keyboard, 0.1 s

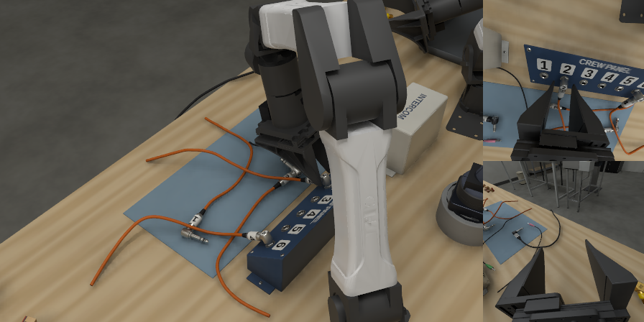R 261 605 1050, -93 36 -2, -7 -13 99, 75. L 110 652 645, 21 96 -19, -65 -1 -76, 32. Camera 724, -2 69 72, 100 3 0

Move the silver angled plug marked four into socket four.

L> a7 r6 s3
